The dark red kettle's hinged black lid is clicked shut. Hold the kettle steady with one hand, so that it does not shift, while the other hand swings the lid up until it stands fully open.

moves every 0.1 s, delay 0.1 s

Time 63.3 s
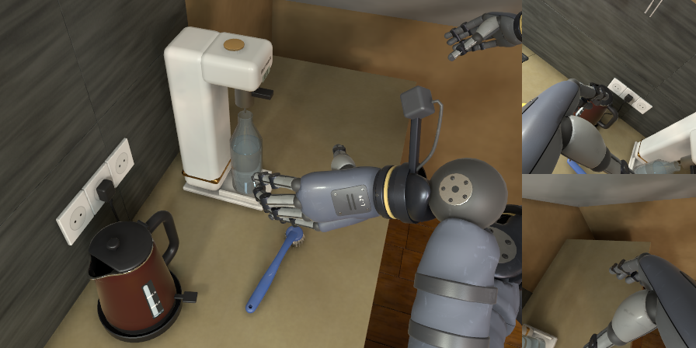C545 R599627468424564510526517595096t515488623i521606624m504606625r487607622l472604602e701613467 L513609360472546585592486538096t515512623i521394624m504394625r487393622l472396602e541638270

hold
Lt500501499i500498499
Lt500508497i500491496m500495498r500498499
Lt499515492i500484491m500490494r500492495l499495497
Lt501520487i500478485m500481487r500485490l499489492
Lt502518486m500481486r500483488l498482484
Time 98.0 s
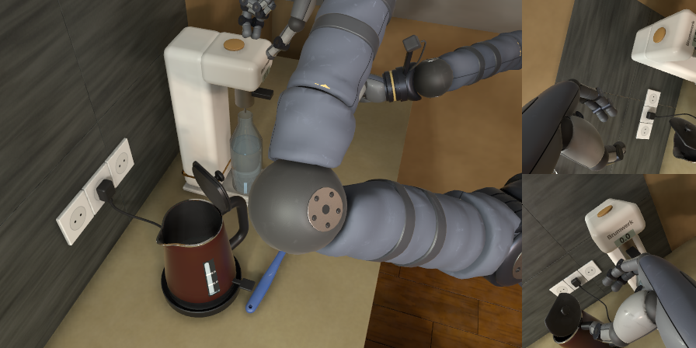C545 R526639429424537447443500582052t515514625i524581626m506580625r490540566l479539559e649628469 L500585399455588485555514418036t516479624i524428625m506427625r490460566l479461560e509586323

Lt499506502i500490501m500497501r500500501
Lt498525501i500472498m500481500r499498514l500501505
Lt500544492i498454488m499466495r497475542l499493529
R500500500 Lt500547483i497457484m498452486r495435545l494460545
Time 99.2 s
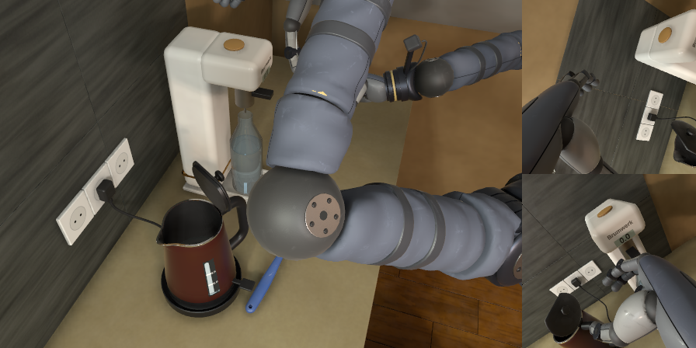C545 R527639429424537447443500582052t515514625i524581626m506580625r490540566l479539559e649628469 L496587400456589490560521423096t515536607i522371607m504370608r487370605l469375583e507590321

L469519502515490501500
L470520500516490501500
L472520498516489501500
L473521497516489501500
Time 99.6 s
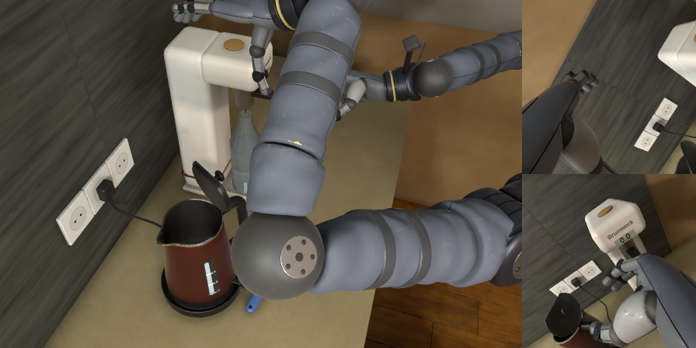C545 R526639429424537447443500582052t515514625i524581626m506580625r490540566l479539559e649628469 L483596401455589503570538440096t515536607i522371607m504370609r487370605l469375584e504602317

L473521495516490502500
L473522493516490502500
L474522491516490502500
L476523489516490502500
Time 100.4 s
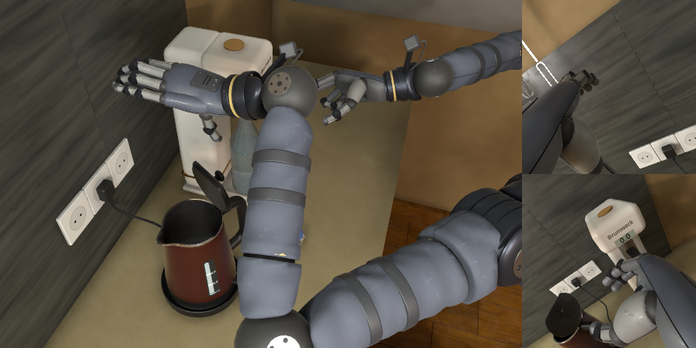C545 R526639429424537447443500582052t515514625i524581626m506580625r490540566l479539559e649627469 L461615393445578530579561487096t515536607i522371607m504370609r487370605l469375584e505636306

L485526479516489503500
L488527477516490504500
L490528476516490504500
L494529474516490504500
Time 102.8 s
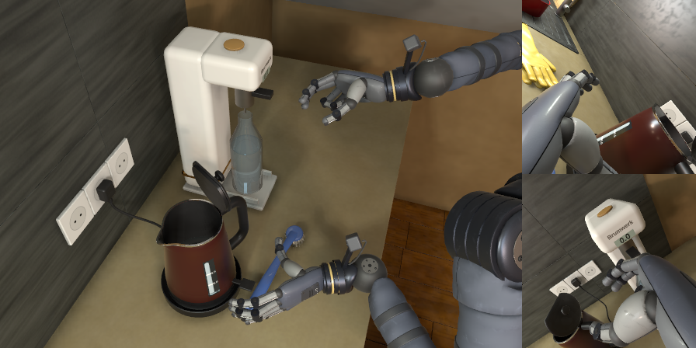C545 R526639429424537447443500582052t515514625i524581626m506580625r490540566l479539559e649628469 L495692374415509551552500586096t515536607i522371607m504370609r487370605l469375584e582695300

L500500500
hold
L498500501
L490501506
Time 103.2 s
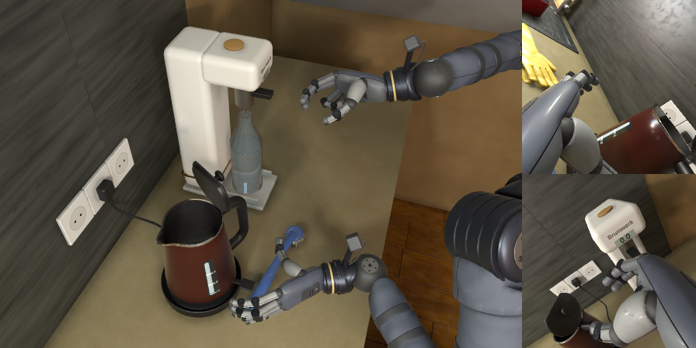C545 R526639429424537447443500582052t515514625i524581626m506580625r490540566l479539559e649628469 L494692374414509551551500586096t515536607i522371607m504370609r487370605l469375584e582696300

L479502512
L470502517e475510520
L465503521e470510523
L465503521
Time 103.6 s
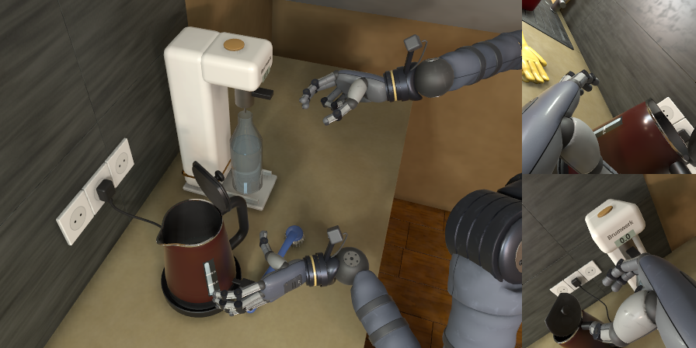C545 R526639429424537447443500582052t515514625i524581626m506580625r490540566l479539559e649627469 L483693381414508551551500586096t515536607i522371607m504370609r487370605l469375584e572700308

L468503519t500497504i499504504m500505504r500504504l501503503
L475502515t500489509i499512510m500512510r500512510l503509510
L481501512t500488510m500512510r500512510
L485501509t500489507i500512509m500512509r500513509l502508508
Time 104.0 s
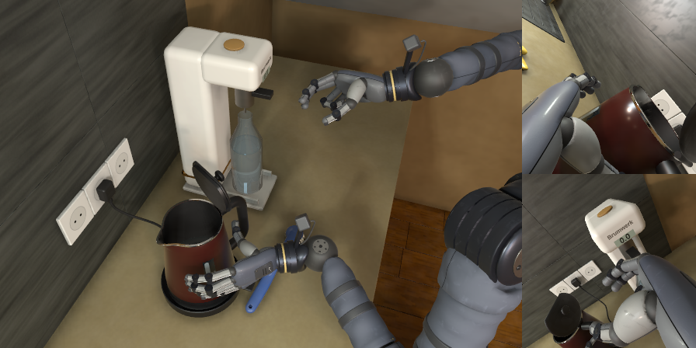C545 R526639429424537447443500582052t515514625i524581626m506580625r490540566l479539559e649628469 L472694387414508551551500586096t515528614i521380615m504379617r487379613l471382591e564702317

L488501507t500493504i500512508m500513508r500513508l501511509
L493501503t500501500i500505504m500501500r500505503l500506505
Lt500502498i500499499m500499498
hold
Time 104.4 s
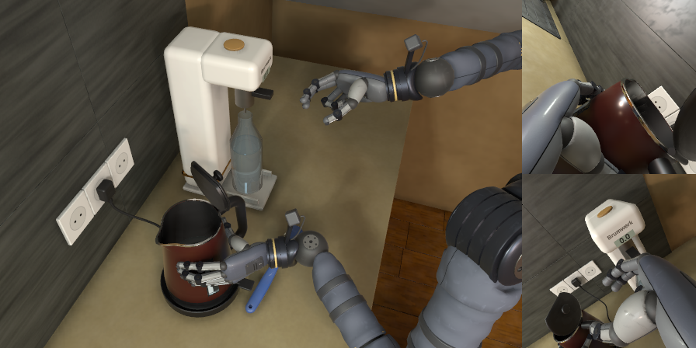C545 R527639429424537447443500582052t515514625i524581626m506580625r490540566l479539559e649628469 L469694389415508551551500586096t515526616i521388621m504386620r487388619l472390599e562703319

Lt500494502i500503501m500505503r500501500l500504503
L501499499i500505502m500505503r500501500l500505503
L503499499t500494503e498499496
Lt500495502i500503501m500503501l500502502
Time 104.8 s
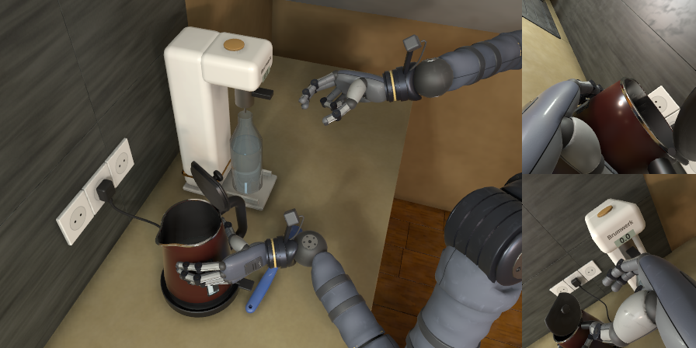C545 R527639429424537447443500582052t515514625i524581626m506580625r490540566l479539559e649628469 L469694390415509551551500586096t515523617i521389621m504388622r487388618l472394601e561702319

L501500498i500503501m500505501l500499499
Lt499495502i500504502
L501500498i500505502r500502501l500502501
L501500498t499494502i500506502m500506501
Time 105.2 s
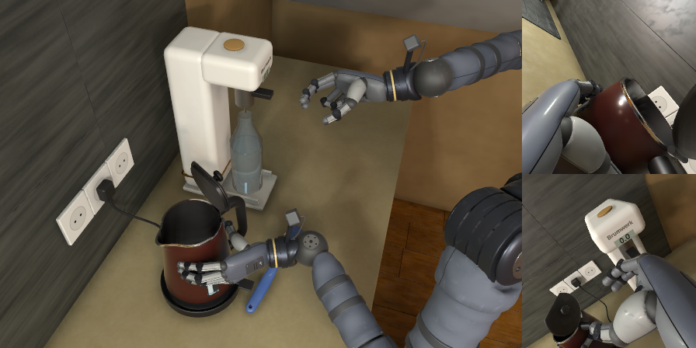C545 R526639429424537447443500582052t515514625i524581626m506580625r490540566l479539559e649628469 L469695389414509551551501586096t516522617i521390621m504388622r487388618l472395602e561702319

L501500498t499493502r500501500
Lt499495501i500503501m500504501l499499500
Lt499498500i500501500m500502501r500499500
Lr500498500
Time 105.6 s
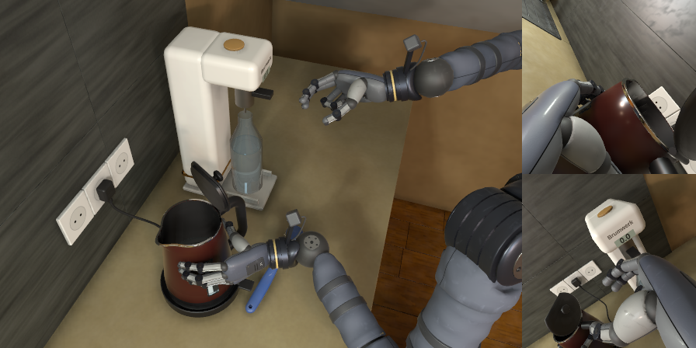C545 R526639429424537447443500582052t515514625i524581626m506580625r490540566l479539559e649628469 L469694389415509551551501586096t516522618i521391622m504389623r487388618l472395602e561702318

L500500499
Lr500501500
L496499497
L492499496500498500500
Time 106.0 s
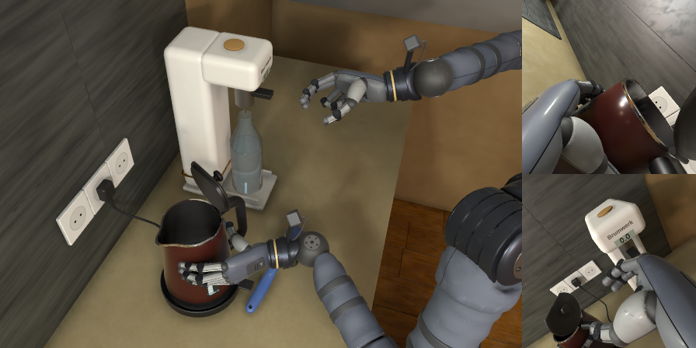C545 R526639429424537447443500582052t515514625i524581626m506580625r490540566l479539559e649628469 L469694389415509551552500586096t515522617i521391621m504389623r487388618l472395602e561702318

L488499493500496500500
L484500492500495500500
L481500491500495500500t499500500r500499500
L479500491500495500500
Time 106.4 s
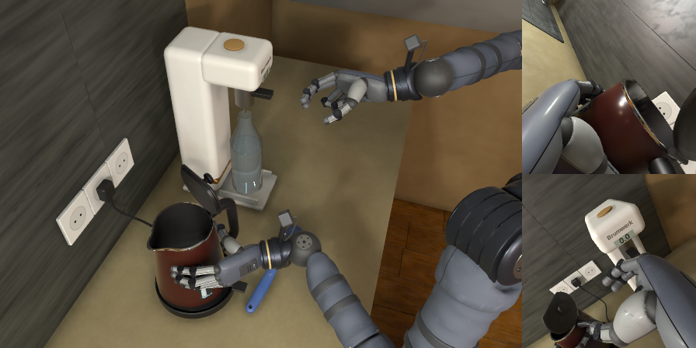C545 R527639429424537447443500582052t515514625i524581626m506580625r490540566l479539559e649628469 L464694386412509546547500588096t515522617i521391621m504389623r487388618l472395602e559703321

L478499490500494500500t499499500
L478499489500494500500e488498507
L478500489500494500500r500501500e487498507
L478500490500494500500e488498508
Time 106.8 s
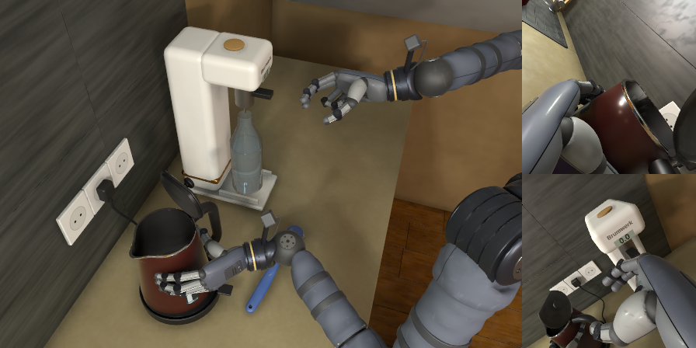C545 R527639429424537447443500582052t515514625i524581626m506580625r490540566l479539559e649628469 L455694382409509540540500592096t515523617i521391621m504390623r487388618l472395602e555702323

L479500490500494500500t500498500e488499510
L479500490500494500500r500499500e488498509
L478500489500493500500
L477500489500493500500
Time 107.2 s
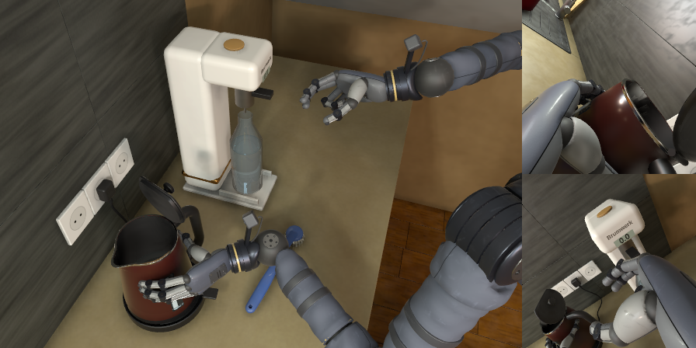C545 R527639429424537447443500582052t515514625i524581626m506580625r490540566l479539559e649628469 L447694379406509533533500594096t515522617i521391621m504390623r487388618l472395602e551701327

L478499489500494500500t500499501r500501500
L479499490500494500500i499501501
L482499491500495500500
L486500493500496500500r500499500
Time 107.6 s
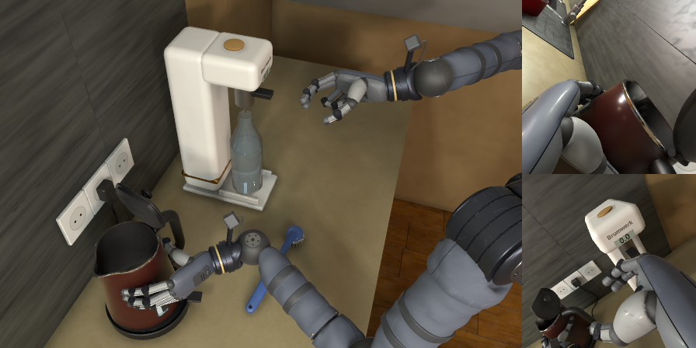C545 R527639429424537447443500582052t515514625i524581626m506580625r490540566l479539559e649628469 L440694375404508526526500597096t515523617i520391622m504390623r487389618l472395602e546700331

L491500495500497500500
hold
Lr500501500
Li500501500
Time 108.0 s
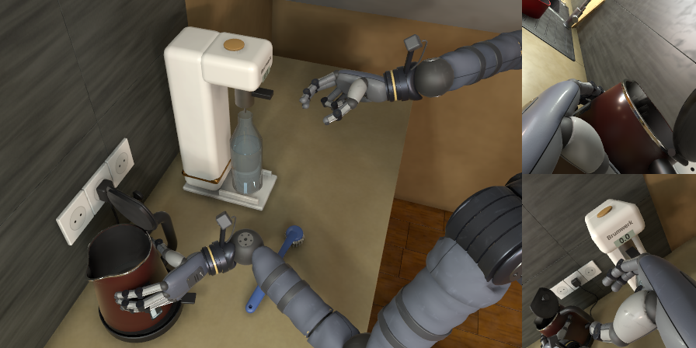C545 R527639429424537447443500582052t515514625i524581626m506580625r490540566l479539559e649628469 L438694374403508524524500597096t515523617i520391622m504390623r487388618l472395602e545700332

Lt502499500m500501500
L498499498t500499500r500499500
L499499498t500501500i500499500m500499500r500498499l500499499
Lt498502499i500497499m500498499r500496498l500498498
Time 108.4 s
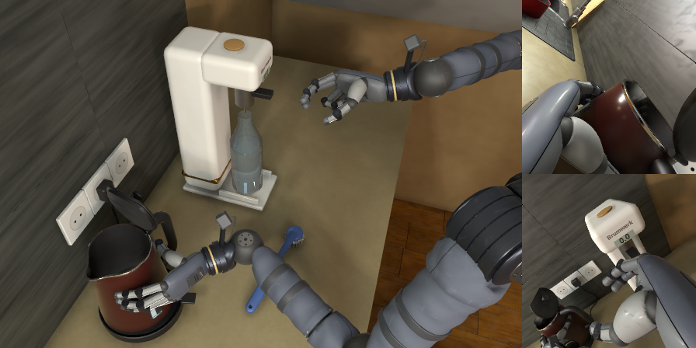C545 R526639429424537447443500582052t515514625i524581626m506580625r490540566l479539559e649628469 L438694374403509524524500597096t515523617i520391622m504389623r487387618l472395602e546700332

L500499498t500504498i500496498m500496498r500496497l500496497
L506499497t501505497i500495497m500495497r500495497l500495497
L513499496t499510491i500486490m500487490r500492494l499487490
L522498495t501509491i500483487m500484487r500488491l498485486e512503488
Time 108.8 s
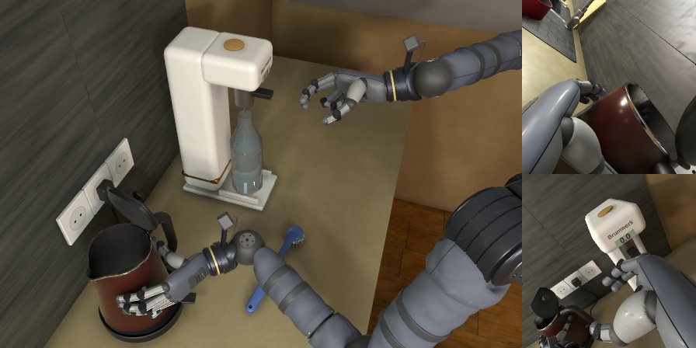C545 R526639428424537447443500582052t515514625i524581626m506580625r490540566l479539559e649628469 L441694373403509523524500597096t515530613i520384618m504383619r487381614l471388597e548701331

L528496493t501506494i501486489
L534494492t501502497r500492493
L539492491l499496495
L540491490
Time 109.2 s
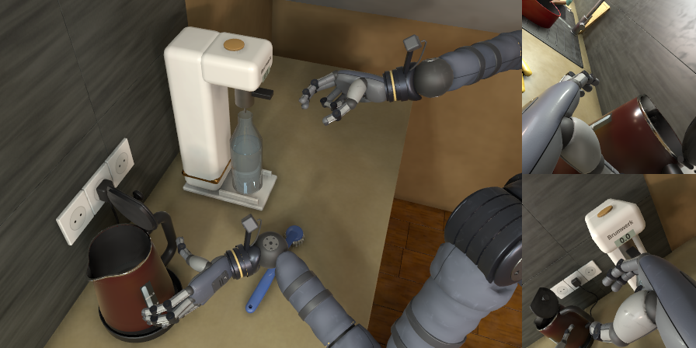C545 R526639429424537447443500582052t515514625i524581626m506580625r490540566l479539559e649628469 L455692370403509524524500597096t515536606i521370607m504370608r487370605l470377586e557703324

L538490490r500499499e524501482
L533491492e520499484
L527493494e517499489
L515496496
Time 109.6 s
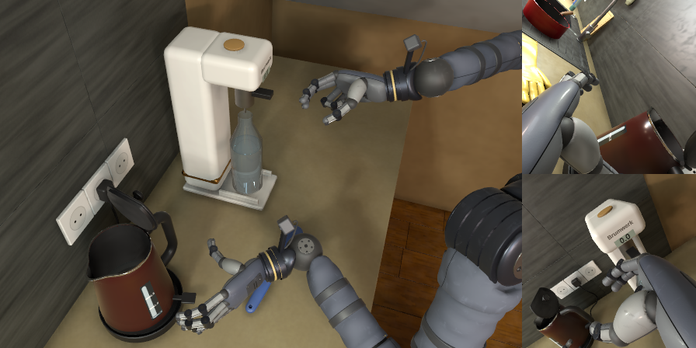C545 R526639429424537447443500582052t515514625i524581626m506580625r490540566l479539559e649627469 L469688366403509523524500597096t515536606i521370607m504370608r487369604l469375584e566703317

hold
hold
hold
hold
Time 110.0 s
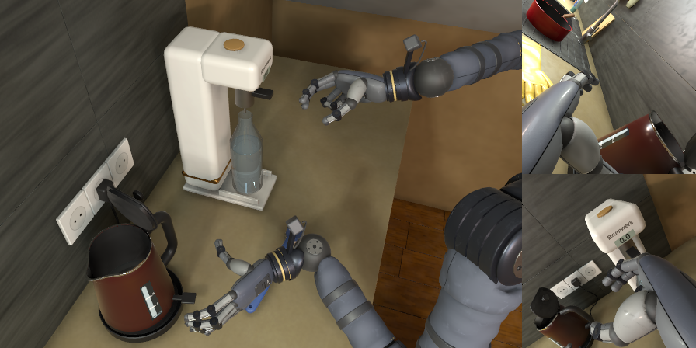C545 R526639429424537447443500582052t515514625i524581626m506580625r490540566l479539559e649628469 L470688366403509523523500597096t515536606i521370607m504370608r487369604l469375584e567703317

hold
hold
hold
hold
hold
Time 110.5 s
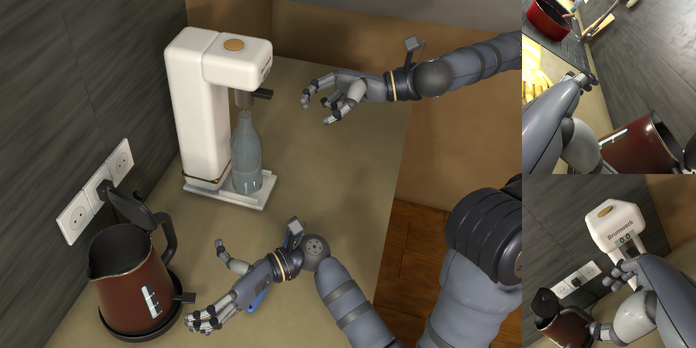C545 R526639429424537447443500582052t515514625i524581626m506580625r490540566l479539559e649628469 L470688366403508523523500597096t515536606i521370607m504370608r487369604l469375584e567703317

hold
hold
hold
hold
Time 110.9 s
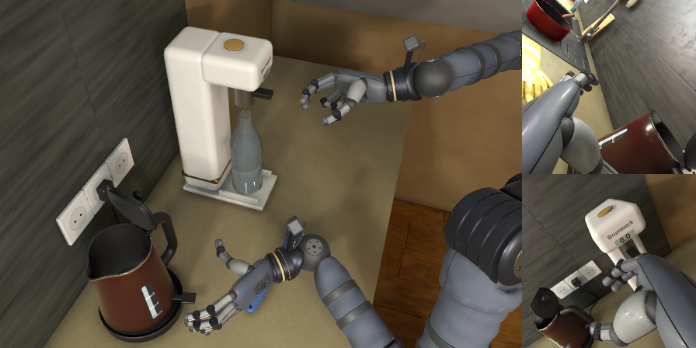C545 R526639429424537447443500582052t515514625i524581626m506580625r490540566l479539559e649628469 L470688366403508523523500597096t515536606i521370607m504370608r487369604l469375584e567703317

hold
hold
hold
hold
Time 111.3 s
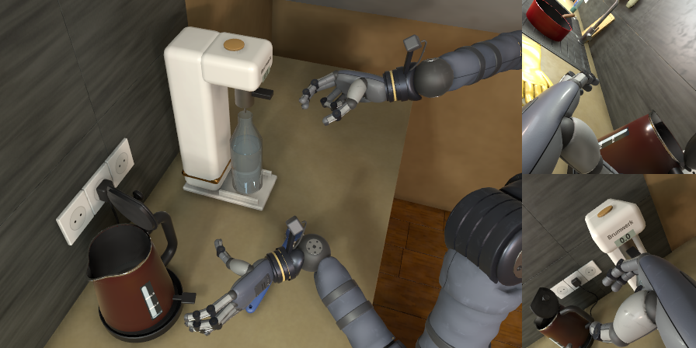C545 R526639429424537447443500582052t515514625i524581626m506580625r490540566l479539559e649628469 L470688366403508523523500597096t515536606i521370607m504370608r487369604l469375584e567703317

done
